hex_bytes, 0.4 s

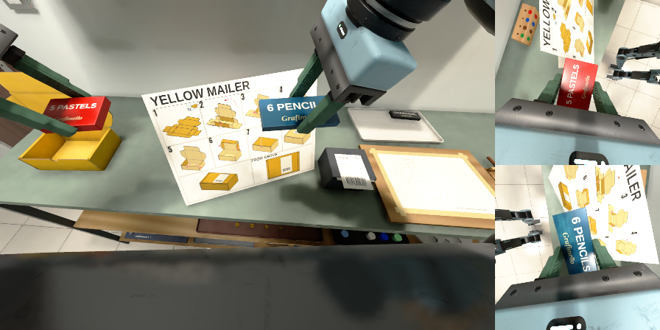R 86 163 218, -26 95 19, -8 -22 97, 55. L -272 163 213, 43 88 20, 9 18 -98, 58. Base. Head -1 55. Camera 468, 0 82 57, 100 0 0

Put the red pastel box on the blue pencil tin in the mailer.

80080080080080080087A8008008008008008008067DDBA07F4800800
